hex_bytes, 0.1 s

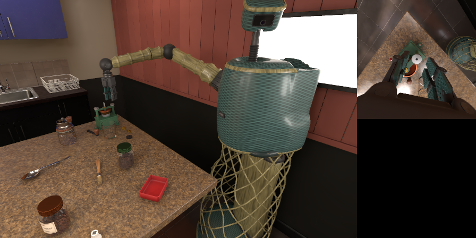R -491 431 1330, 0 100 -1, 93 0 -36, 43. Base. Camera 637, 0 41 91, 100 0 0

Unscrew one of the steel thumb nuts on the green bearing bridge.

8017FE81B8038008889E6800800800
